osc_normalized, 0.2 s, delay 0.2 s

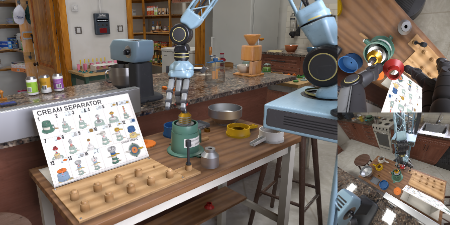R 574 162 239, -1 3 -100, -46 89 3, 55, tips 0 -40 176, 30 113 166, 0 37 178, -30 114 166. Base. Camera -263 1158 573, 65 -71 -28, -74 -67 -3

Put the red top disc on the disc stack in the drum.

[0.053, -0.102, -0.073, 0.000, -0.004, -0.009, 0.48, 0.000, 0.000, 0.000, 0.000, 0.000, 0.000, 0.000, 0.000, 0.000, 0.000, 0.000, 0.000, 0.000, 0.000, 0.000]
